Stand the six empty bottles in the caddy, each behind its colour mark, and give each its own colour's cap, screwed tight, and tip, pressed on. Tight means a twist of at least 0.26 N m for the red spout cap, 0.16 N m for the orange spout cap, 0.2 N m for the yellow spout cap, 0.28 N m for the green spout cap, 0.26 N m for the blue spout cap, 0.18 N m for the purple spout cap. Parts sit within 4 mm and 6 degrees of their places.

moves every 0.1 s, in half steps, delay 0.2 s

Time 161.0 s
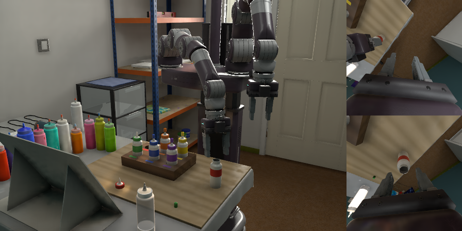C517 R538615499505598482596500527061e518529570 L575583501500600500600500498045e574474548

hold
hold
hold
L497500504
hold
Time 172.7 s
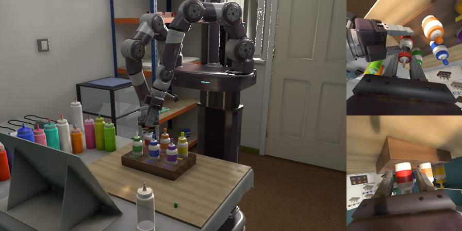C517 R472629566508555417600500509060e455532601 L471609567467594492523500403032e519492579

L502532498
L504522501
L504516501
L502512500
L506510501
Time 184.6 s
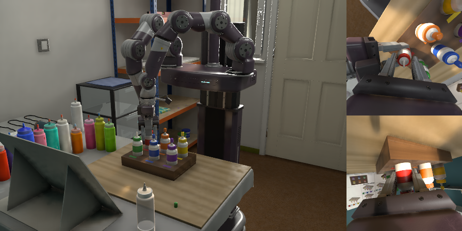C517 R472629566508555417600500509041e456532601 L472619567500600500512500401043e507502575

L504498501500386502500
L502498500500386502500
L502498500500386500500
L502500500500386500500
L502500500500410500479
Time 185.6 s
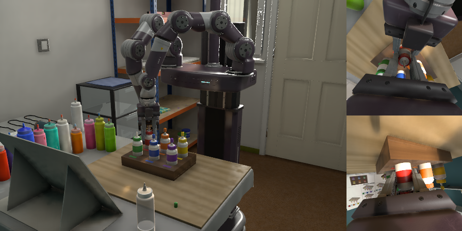C517 R472629566508555417600500509041e456532601 L472619567500600500599500516032e507502575

L502498500500604502500
L502498500500614500500
L502498500500614500500
L502498500502614500500
L504498501502616500500
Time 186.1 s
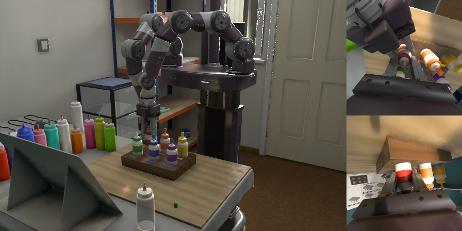C517 R472629566508554417600500509041e456532601 L472619567500600500580500440032e507502576

L504498501502616500500
L504498501502614500500
L502498500502614500500
L504498501502616500500
L504498501502616500500
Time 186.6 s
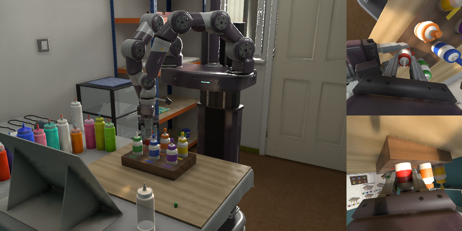C517 R472629566508555417600500510041e456532601 L472619567500600500484500401032e507502575

L504498501502614500500
L504498501500614500500
L504500501500616500500
L502500500502616498500
L502500498502614498500
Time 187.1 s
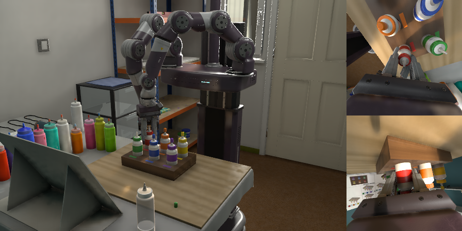C517 R472629566508555417600500509041e456531601 L472619567499600499405499468032e507502576

L504500499502614500500
L504500501500616500500
L502500500500618500500
L504500501500594500500
L504500499500546500500
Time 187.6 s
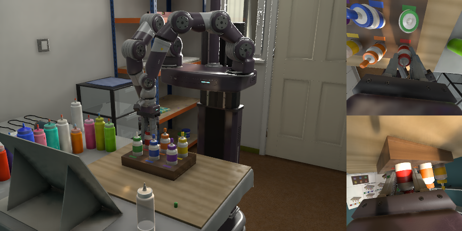C517 R472629566506555417600500508041e456532601 L472620567500600500427500568033e507502575

L504500501500516500500
L504500501
hold
R504498501500496500521 L504500501500504500514
L504500501500504500512
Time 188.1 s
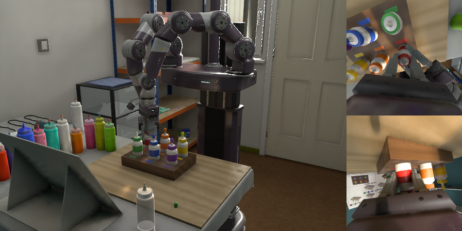C517 R472629566506555416600500508039e456532601 L472620567500600500450500587033e507502575

hold
hold
hold
R502498500
hold
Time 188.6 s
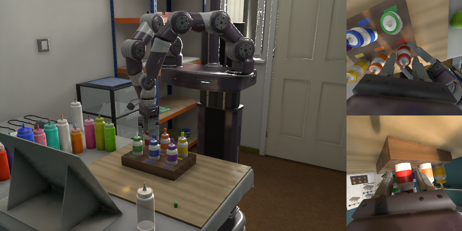C517 R472629566508555417600500509060e456532601 L472620567500600500452500588045e507503575

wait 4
L502500498
hold
hold
hold
R502464500 L502462500500478502500
R502432502 L503428495499452504500
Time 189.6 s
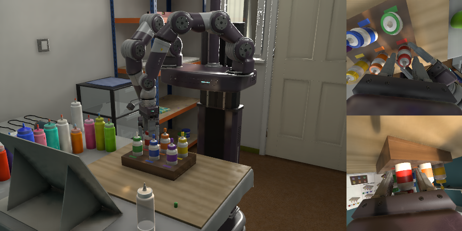C517 R472629566508555417600500509060e456532601 L472620567500600500452500588045e507503575

R502426513500502500500 L512410472499428504500
R498438520504508499495 L519410445499408504503
R493462525518522500500 L525448415501396504500
R490486529536536501491 L532494394501390504493
R487500532546544497500 L535524385501390504500
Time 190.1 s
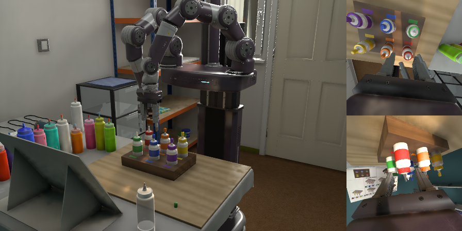C517 R471614569504558418600499504055e456517603 L474601558496600499410497544048e515489573

R490506539548548493494 L538534383501390506500
R493508545551544490500 L537538385501390506500
R496510550554536486493 L537540385499388506497
R498516553557524481500 L536540383498388508500
R500518553558516477495 L536540381500390508500
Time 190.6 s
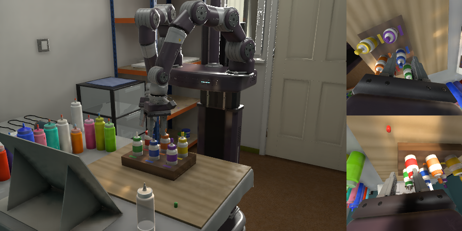C517 R469615579484587453594499466037e472499596 L483609527493600496417492446038e520494555

R500522549554510476500 L537542379500390510500
R501530545547508479500 L537542379500390510496
R501550537529508487500 L537540379500392510500
R501568525511506496500 L539542379500394512500
R499568514 L539544379499394514500
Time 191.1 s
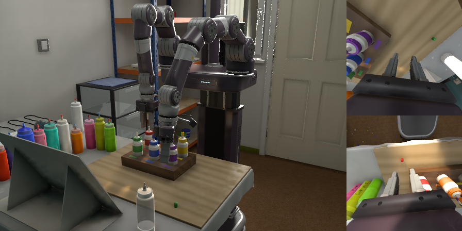C517 R468622591499600498589499455032e469495593 L492620494491599491505491401034e526509537

R501556506 L535544387499400514500
R502532502 L526550424500416512500
L514552462500436510503
L505534487498464508500
L502510498497486504495
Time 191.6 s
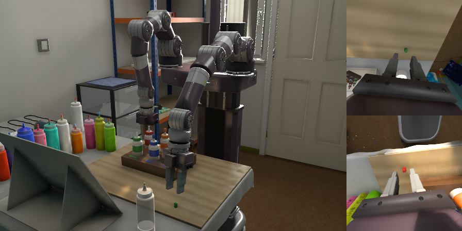C517 R468637594500600500588500453032e465510588 L500633467491599486581499441035e534532524

hold
hold
hold
hold
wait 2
L499498504
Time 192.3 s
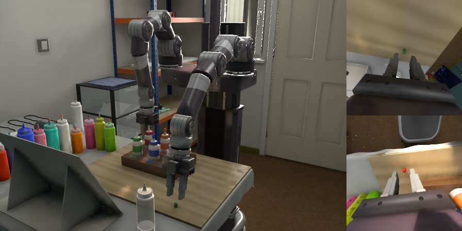C517 R468637594500600500588500453032e466510588 L501636466490598484587500450032e534538524

hold
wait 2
R500518502500500500503 L502516502500500500503
R500536500500500500492 L502532502500500500492
R500538500 L500538502
R502530500500500500488 L500532502500500500488
